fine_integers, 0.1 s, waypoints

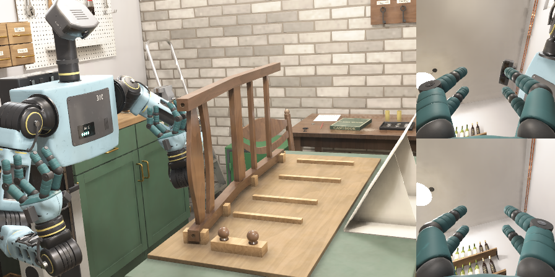R 307 -460 337, -23 -4 97, -97 -12 -23, 57, tips 19 -37 131, 19 37 131, -19 37 131, -19 -37 130. L 286 131 339, -23 0 97, -97 0 -23, 58, tips 19 37 131, 19 -37 131, -19 -37 131, -19 36 131. Base. Camera 1145 -1268 599, -44 87 -22, 90 44 -7
30677,-46047,33742,-1665,-2047,16848,5730,1923,-3676,13058,1857,3675,13093,-1857,3669,13091,-1857,-3711,13039,28589,13057,33875,-1840,-1824,15634,5753,1858,3693,13052,1857,-3679,13118,-1857,-3711,13100,-1857,3646,13078,0,0,0

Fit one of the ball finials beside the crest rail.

31234,-45833,33869,-1464,-1833,16687,5782,1919,-3748,13004,1857,3694,13043,-1857,3735,13050,-1857,-3778,13040,28591,13115,33866,-1899,-1927,15610,5827,1858,3761,13040,1857,-3704,13117,-1857,-3703,13096,-1857,3768,13057,1,47,6
